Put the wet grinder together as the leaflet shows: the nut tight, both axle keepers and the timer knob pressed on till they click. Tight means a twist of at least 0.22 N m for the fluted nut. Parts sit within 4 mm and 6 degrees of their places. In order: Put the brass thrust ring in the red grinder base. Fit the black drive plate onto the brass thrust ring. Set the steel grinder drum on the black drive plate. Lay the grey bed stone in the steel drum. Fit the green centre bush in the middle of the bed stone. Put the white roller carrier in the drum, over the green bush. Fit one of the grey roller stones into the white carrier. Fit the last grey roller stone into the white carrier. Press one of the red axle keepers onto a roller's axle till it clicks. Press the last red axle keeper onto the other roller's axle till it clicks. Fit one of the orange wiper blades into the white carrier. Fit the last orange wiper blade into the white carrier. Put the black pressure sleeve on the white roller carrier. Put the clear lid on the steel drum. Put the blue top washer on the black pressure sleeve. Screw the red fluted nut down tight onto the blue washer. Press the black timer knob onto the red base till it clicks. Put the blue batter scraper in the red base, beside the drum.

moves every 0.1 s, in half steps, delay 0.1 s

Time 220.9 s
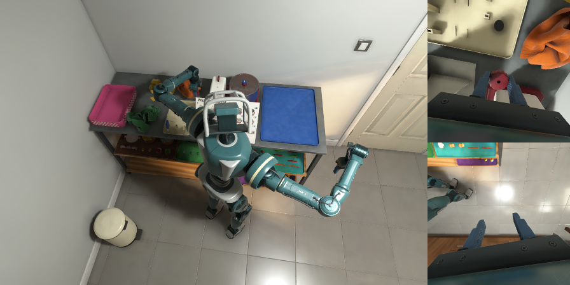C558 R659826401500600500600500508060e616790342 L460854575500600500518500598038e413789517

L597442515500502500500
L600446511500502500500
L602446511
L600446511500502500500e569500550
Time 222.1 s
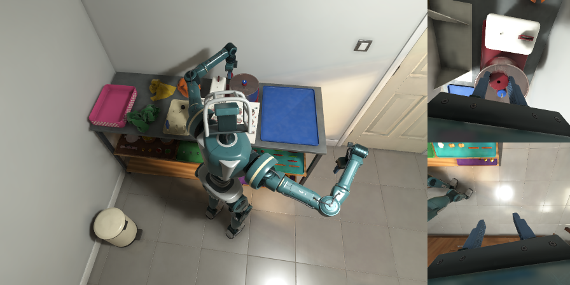C558 R659826401500600500600500508060e616790342 L519822582500600500523500597038e457787540

L608506512500502500500
L586518510
L564518507502502500500
L532510506
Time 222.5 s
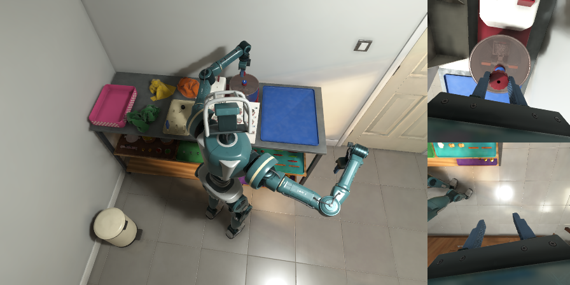C558 R659826401500600500600500508060e616790342 L540823584500600499524501597038e483785540

L512504503
hold
hold
L500522500
L500542498500502500500
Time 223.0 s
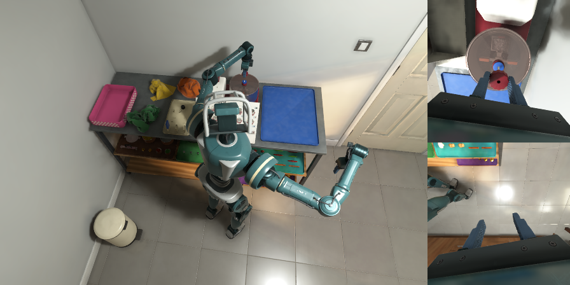C558 R659826401500600500600500508060e616790342 L542823585500600500524500597038e484786540

L498552500
L498544500e490514501
L500534500
L500526500
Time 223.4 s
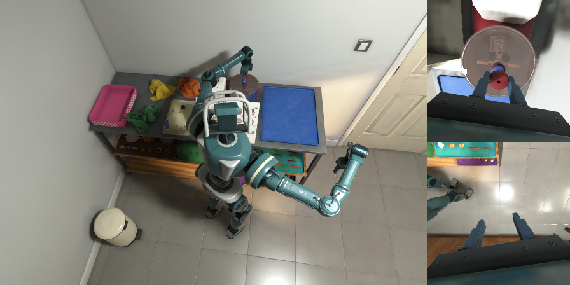C558 R659826401500600500600500508060e616790342 L542833585500600500525500597038e482790540

L500524500
L500520500500506498500
L500514500500544498500
L500506500500586500500
